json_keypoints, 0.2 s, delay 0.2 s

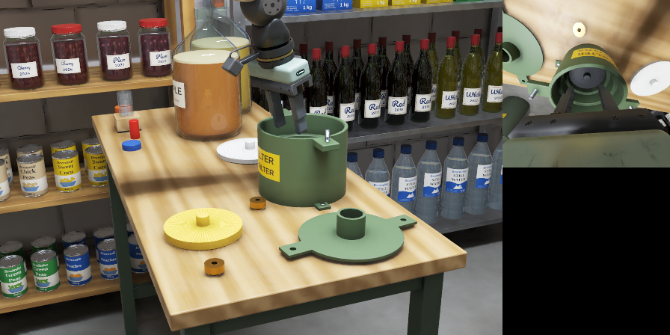R 682 141 139, 23 7 -97, -34 94 -2, 46. Camera 271 -858 462, 30 89 -35, 94 -33 -2
{"arm": {"points": [654.3, 132.2, 255.2, 693.7, 109.7, 139.4, 671.2, 171.4, 138.4]}}

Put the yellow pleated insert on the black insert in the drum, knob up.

{"arm": {"points": [554.6, 95.5, 284.4, 603.3, 73.3, 172.1, 585.1, 136.4, 170.9]}}
